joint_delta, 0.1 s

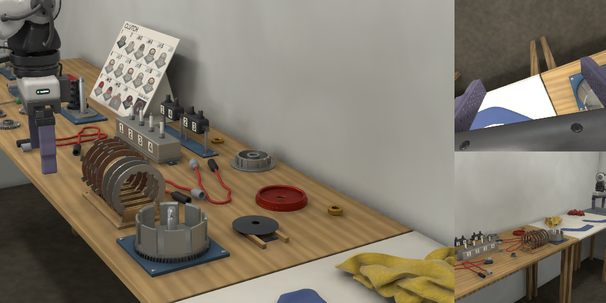R joints 94 109 -66 108 116 -106 21, 578 -243 302, 0 0 -100, 0 100 0, 110. Torso joints 653. Base. Camera 457 -1258 648, 36 87 -33, 93 -38 1

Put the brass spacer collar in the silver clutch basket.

R499501500501500500501500 B519529494
